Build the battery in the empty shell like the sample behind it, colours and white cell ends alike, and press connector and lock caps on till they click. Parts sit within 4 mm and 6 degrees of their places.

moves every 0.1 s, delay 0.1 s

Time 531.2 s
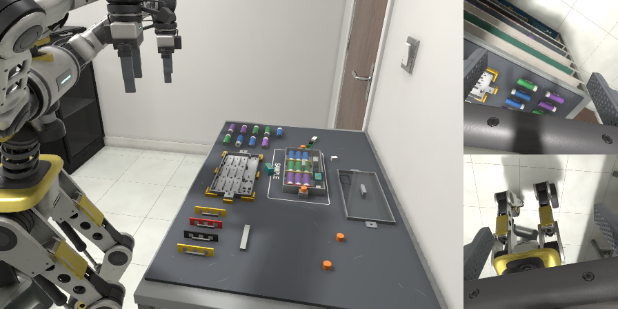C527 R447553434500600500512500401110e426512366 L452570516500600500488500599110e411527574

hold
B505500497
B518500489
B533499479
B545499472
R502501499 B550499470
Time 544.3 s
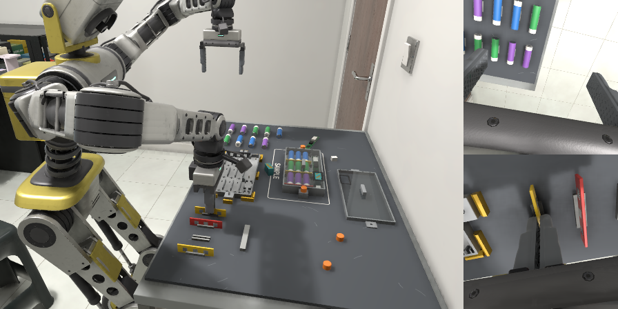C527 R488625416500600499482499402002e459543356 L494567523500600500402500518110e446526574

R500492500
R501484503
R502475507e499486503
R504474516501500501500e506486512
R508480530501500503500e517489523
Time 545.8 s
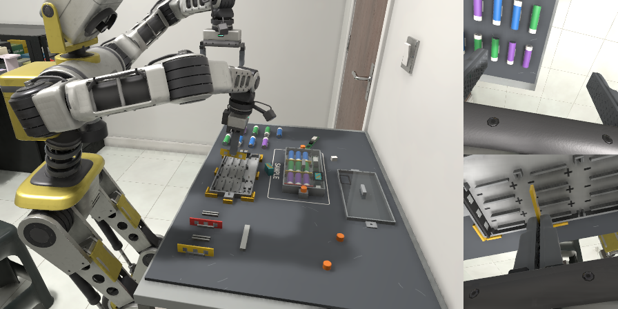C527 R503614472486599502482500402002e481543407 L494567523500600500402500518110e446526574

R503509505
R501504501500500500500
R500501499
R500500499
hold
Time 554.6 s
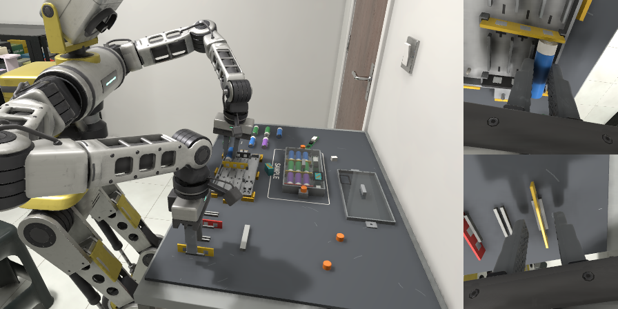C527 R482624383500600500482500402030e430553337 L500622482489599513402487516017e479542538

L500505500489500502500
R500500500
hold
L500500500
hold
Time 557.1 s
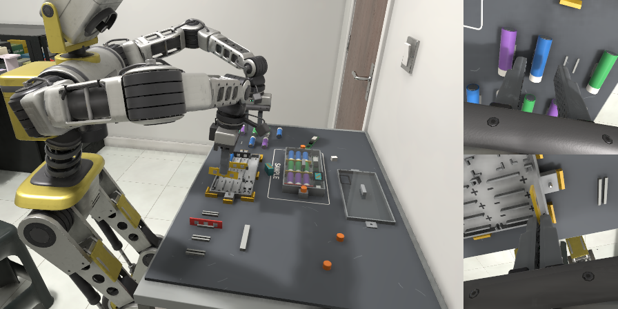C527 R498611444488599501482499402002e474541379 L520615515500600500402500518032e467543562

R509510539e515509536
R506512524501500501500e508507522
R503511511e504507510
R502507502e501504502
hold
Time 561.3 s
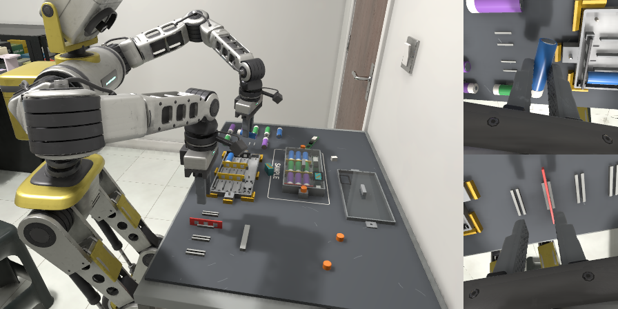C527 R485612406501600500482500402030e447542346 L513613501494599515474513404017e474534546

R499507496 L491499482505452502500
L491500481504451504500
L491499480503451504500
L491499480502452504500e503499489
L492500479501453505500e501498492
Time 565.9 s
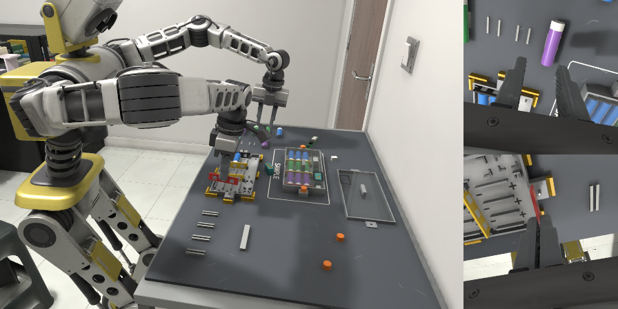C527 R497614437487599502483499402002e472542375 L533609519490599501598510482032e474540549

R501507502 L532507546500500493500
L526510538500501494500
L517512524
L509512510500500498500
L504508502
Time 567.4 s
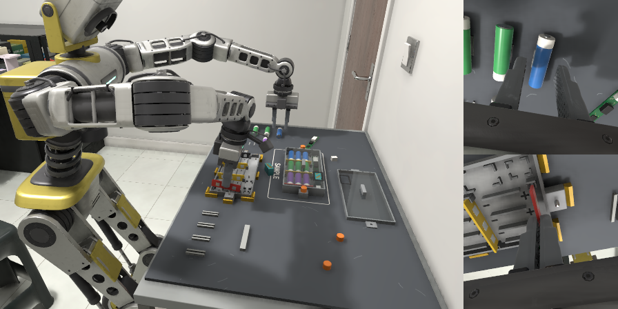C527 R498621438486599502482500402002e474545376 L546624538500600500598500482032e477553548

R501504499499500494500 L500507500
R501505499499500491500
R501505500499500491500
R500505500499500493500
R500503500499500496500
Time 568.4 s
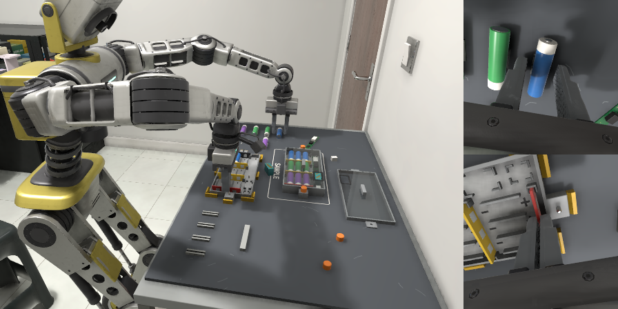C527 R498624438500600500482500402014e473543375 L546626538500600500598500482017e477554548

L500500500500500500495
R500499500 L500499500
R500494500 L500494500
R500486499 L500487500
R498476494 L499478498500503500500
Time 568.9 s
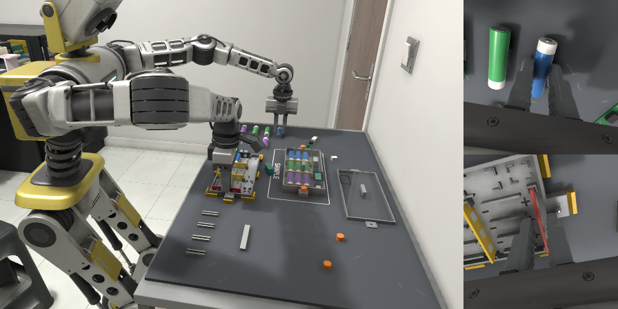C527 R498622438500600500482500402015e472542375 L546625538500600500598500482017e477552548

R496470486 L497473494499508499500
R493473471e479486474 L493478488499518499500
R489480456 L490487482498527499500
R487485447 L487493474496536499500
R487487443 L484494470495543498500
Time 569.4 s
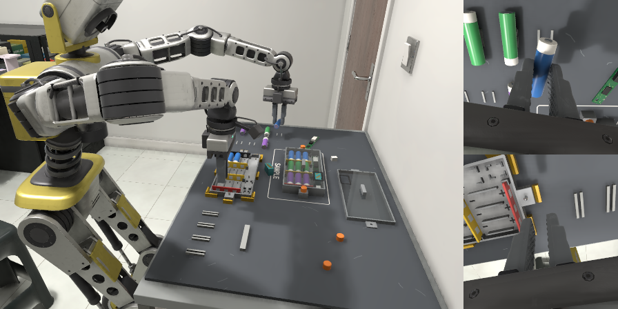C527 R494609423501600501482501402015e459538358 L543614531501600497587497451017e474546553

R486490441 L482496468495546499500e496494505
R485492442 L481496468495547500500
R487494447 L481497468495548501500
R490495456 L480498469495548502500
R493497469 L480498469495547503500
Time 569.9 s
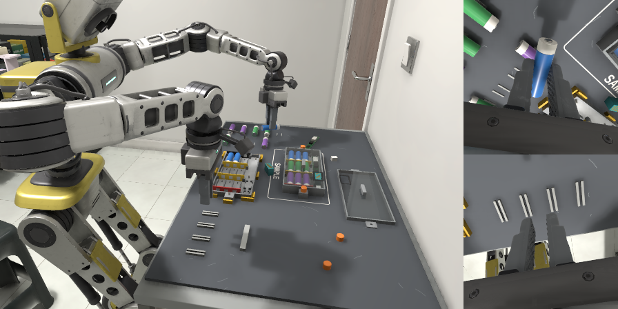C527 R487604393500600501482501402015e434545339 L533612514495599489516490402017e473545553

R496498481e485503494 L480498470496547504500
R499500491 L480499470497548504500
R500500497 L481500471497548504500
L481500471498547505500
L481501472499547506500e510499470
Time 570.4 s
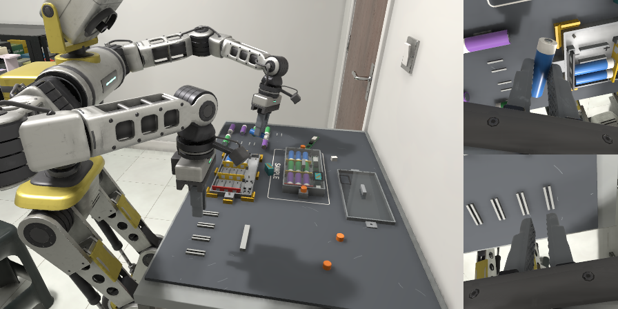C527 R485603385500600501482501402015e430546338 L522612497478597495434481427017e478548543

L481501473500547505500e509499470
L483502474501546504500e507501471
L485506477501540504500e506504473
L489509482501532503500e504504478
L493511489501520502500
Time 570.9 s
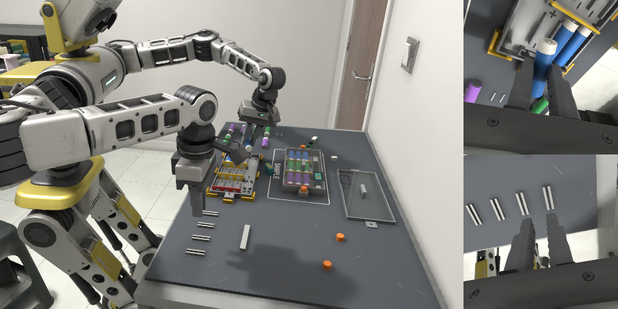C527 R485603385500600500482500402015e430546338 L512613483474595517403474498017e482548528

L496511495501510501500
hold
L500502500
hold
L500500500500500500500
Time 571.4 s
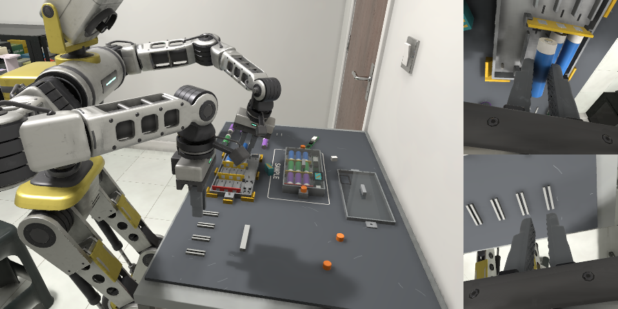C527 R485603385500600500482500402015e430546338 L511617481476595521405473512017e482550526

L500500500
L501504500499500500500
L501508499
L501509499499500500500
L500509498499501500500
L500509499495501501500
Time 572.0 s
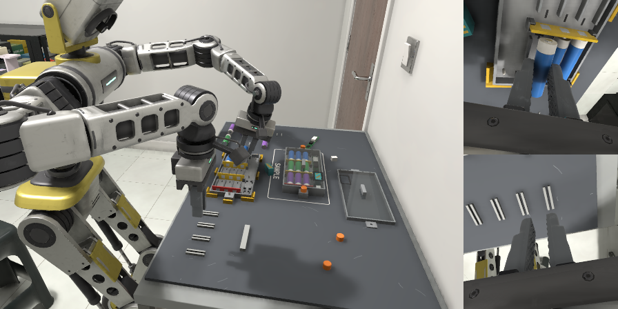C527 R485603385500600500482500402015e430546338 L511620481476595520405473513017e482552526

L500507500490500502500
L500505501488499502500
L500504501490500502500
L500502500494500501500
hold
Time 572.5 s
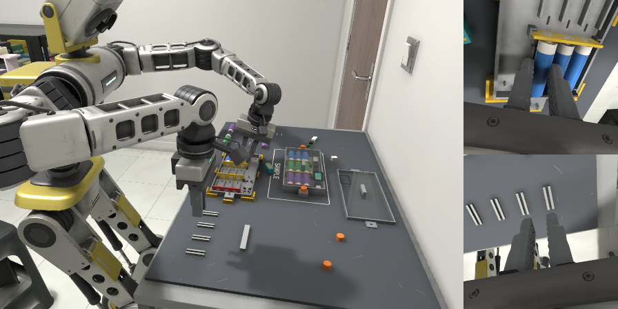C527 R485603385500600500482500402015e430546338 L511624481473596504405472517017e482555533

hold
hold
L500500500500500500510
L500500500500500500505
hold
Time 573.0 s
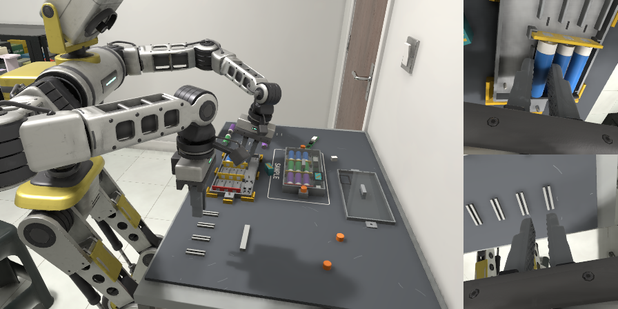C527 R485603385500600500482500402015e430546338 L511624481473596503405473518027e482555533

hold
L500499500
L501493500
L502485501
L501476506500500499500
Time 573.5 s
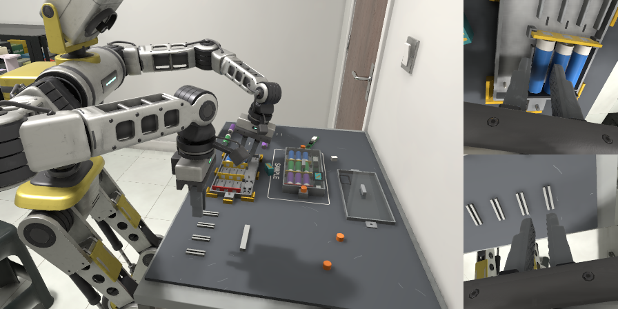C527 R485603385500600500482500402015e430546338 L511622481473596504405473518022e481554534

L498471514500500497500
L491477530499500494500
L483487544499500491510
L478493554499500489500e468487562
L477497556498500489500e460492562
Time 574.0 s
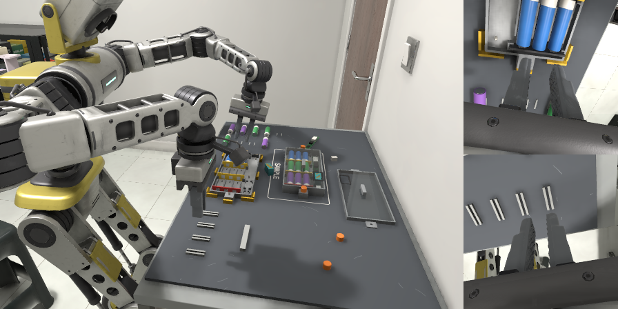C527 R485603385500600501482501402015e430546338 L507611496484599502403484518032e471545557

L479503551498500490500
L482508543499500492500
L489511528500500495500
L495512513500500498500
L498508504
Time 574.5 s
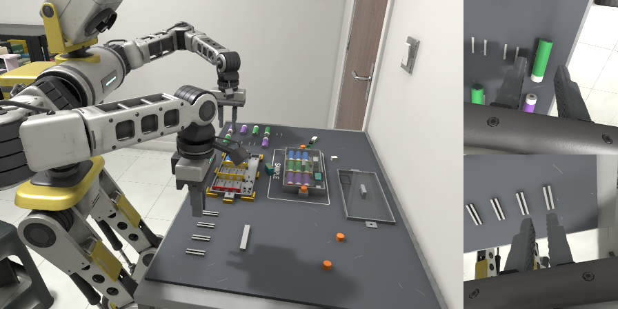C527 R485603386500600500482501402015e430546338 L498614518500600500402500518032e455548576

hold
L500501500
hold
L500501500
L500505502500501499500
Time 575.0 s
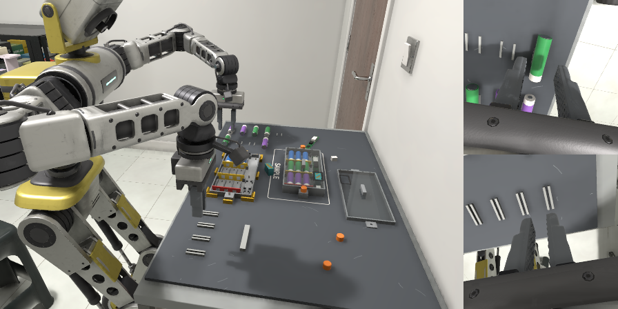C527 R485603385500600500482500402015e430546338 L497615519500600500402500518032e455548576

L500511504
L501518505
L501523505
L500521504
L500514501
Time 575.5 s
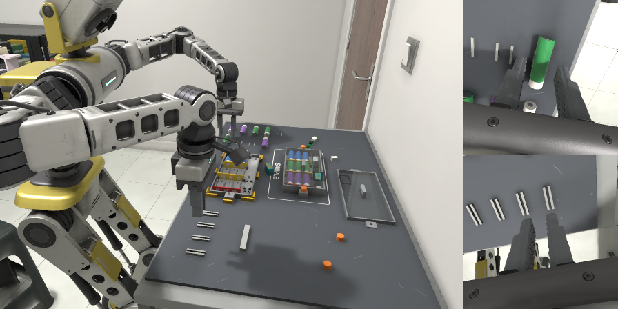C527 R485603385500600500482500402015e430546338 L498624521500600500402500519032e455552577

L500507500
hold
hold
hold
L500500500500500500481
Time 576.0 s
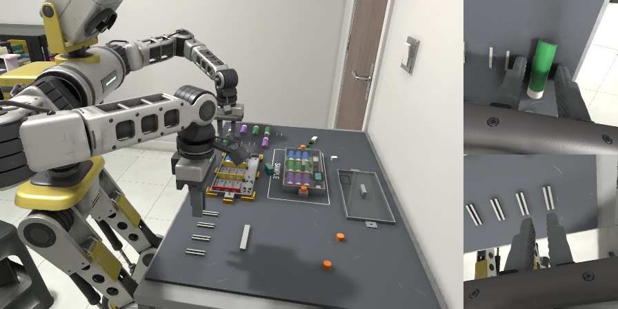C527 R485603385500600500482500402015e430546338 L498627521500600500402500519032e455553577

hold
hold
hold
L500496500500500500495
L500490500
L500483499500498500500e500490498
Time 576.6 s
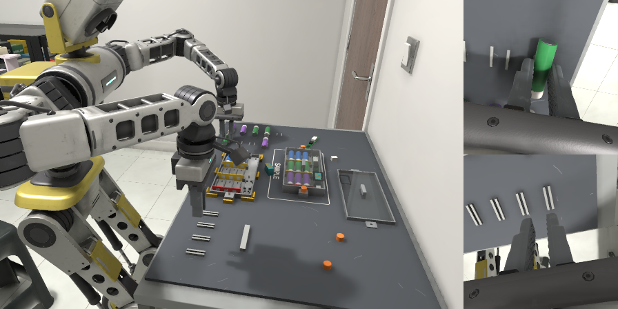C527 R485603385500600500482500402015e430546338 L498625521501600500402501519017e455552577

L500475496501494500500
L501475492501487500500
L501483487501478499500
L500491480502468499500
L500494475503459499500
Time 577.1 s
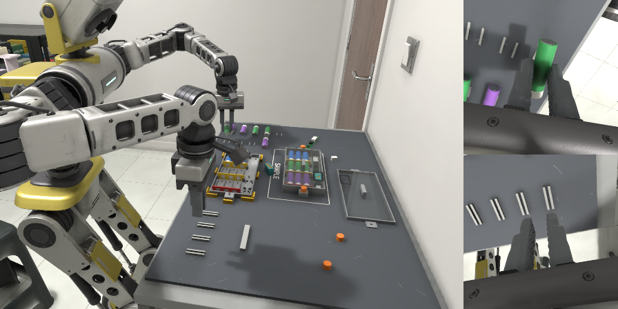C527 R485603386500600500482500402015e430546338 L498615515501600502401501485017e458547573

L501495473503454499500
L500496472503452500500e521490474
L499497471503452500500e520490473
L499497471503452500500e518492473
L499498471502451501500e516495474
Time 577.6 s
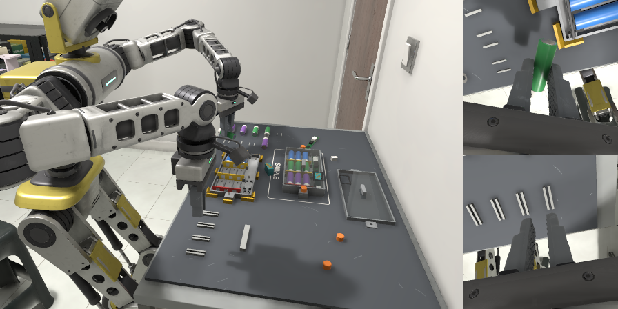C527 R485603385500600500482500402015e430546338 L497613500496600508450505414017e469542559

L499498471502451502500e514496475
L499499471502452503500e513497474
L499499470501452503500
L499499470501452503500
L499500470501452503500
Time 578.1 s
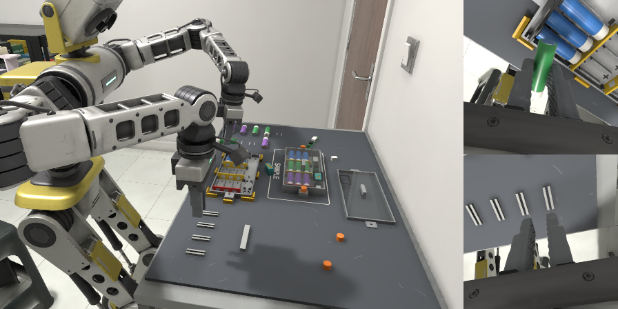C527 R485603385500600500482500402015e430546338 L497612483485599503538508408017e476541546

L499501469500452503500
L500501469499452503500
L501503472499456503500
L501506477499463502500
L500509483499474501500
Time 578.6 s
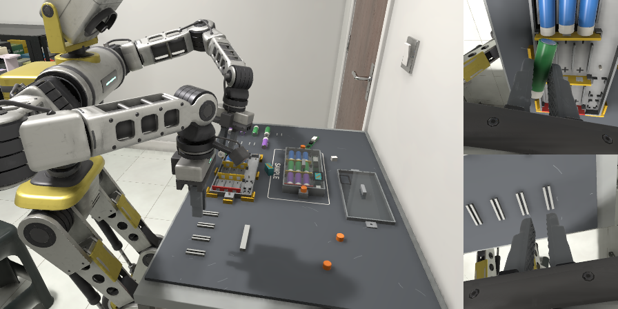C527 R485603385500600500482500402015e430546338 L497614468484598488593512466017e478541538

L500511491499485501500
L500509496499493500500e501500497
L500505499
L500501500500500500500
hold
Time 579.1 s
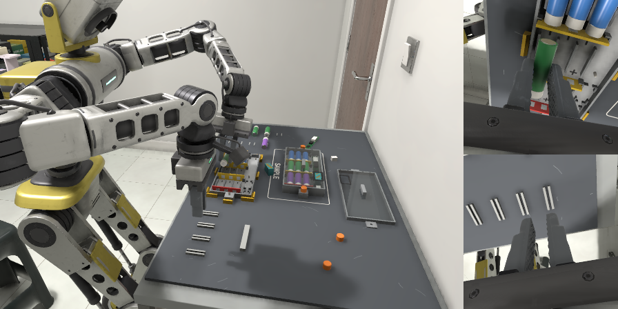C527 R485603385500600500482500402015e430546338 L497617465485598485597512480017e479541537

hold
L499504500
L499508501
L500510502
L501510503
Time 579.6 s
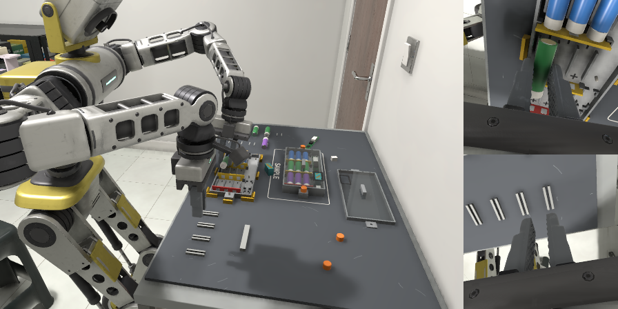C527 R485603385500600500482500402015e430546338 L497620465485598485597512480017e479543537

L501509502505500499500
L500507500509500498500
L500506499511500498500
L501504500511500498500
L500502500
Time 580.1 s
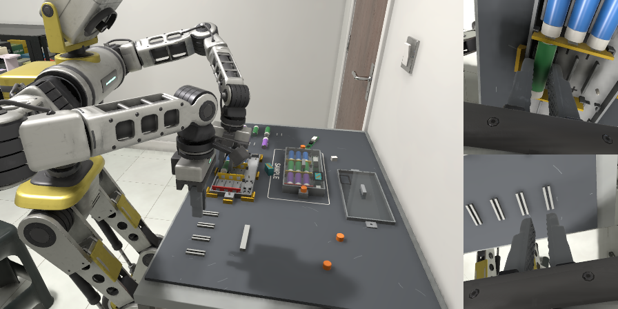C527 R485603385500600500482500402015e430546338 L497624466488599500598512482017e481542528

L500501500502500499500
hold
hold
hold
L500499500500500500510
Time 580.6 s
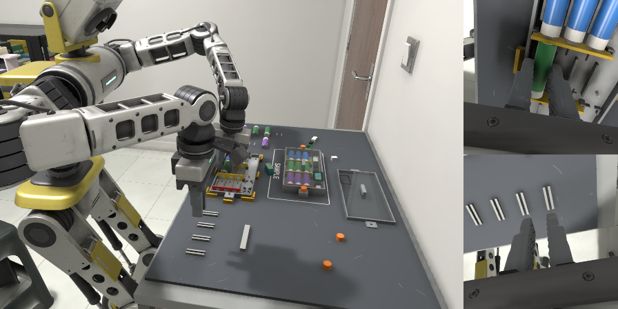C527 R485603385500600500482500402015e430546338 L497624466488599502598512482017e481542527

L500499500500500500505
L500499500
L500494500
L501486501
L504477506
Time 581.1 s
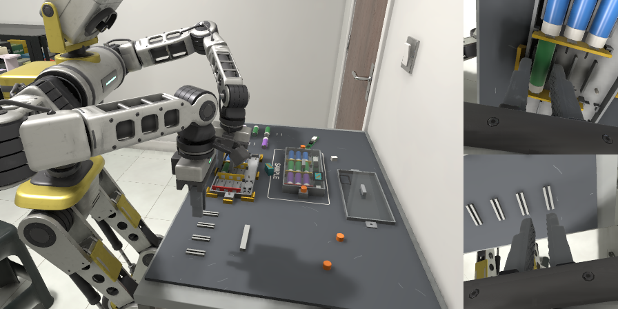C527 R485603385500600500482500402015e430546338 L497621466489599502598512482022e480540528

L507472514
L511477530500500499500
L516486545500500498510
L519492554500500498500
L520494558500500498500
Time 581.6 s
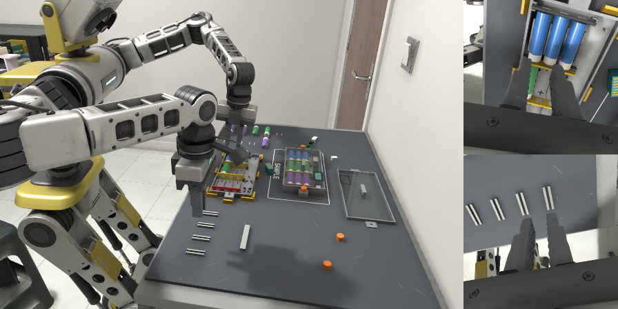C527 R485603385500600500482501402015e430546338 L504611485491600501598509482032e475535544

L520495559499500498500
L520496560500500497500
L521498560500500497500
L521500559500499497500
L521502559500499498500e484505522
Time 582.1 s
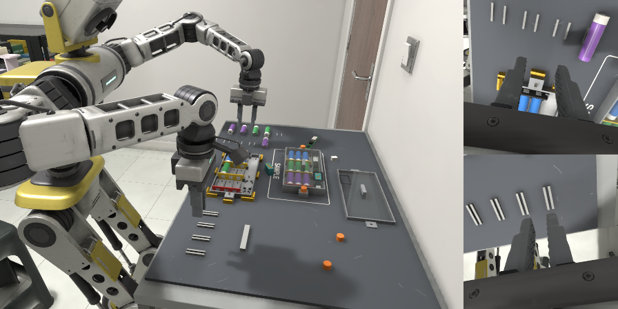C527 R485603385500600501482501402015e430546338 L516609518496600500598504483032e465538563

L520503558501500498500
L518506552501500497500
L515510543
L510512528500500499500
L505512513500500499500
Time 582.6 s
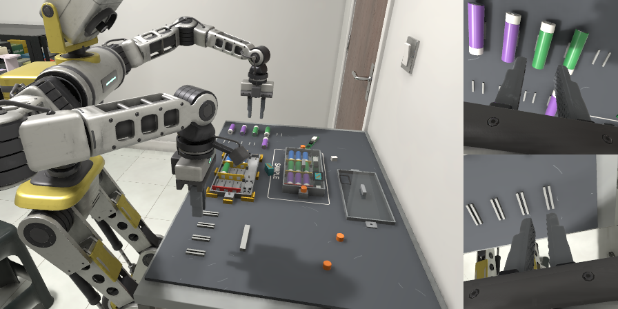C527 R485603386500600500482500402015e430546338 L525613543499600500599501483032e460543570

L502508504
hold
hold
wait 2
L499505497
L498511495
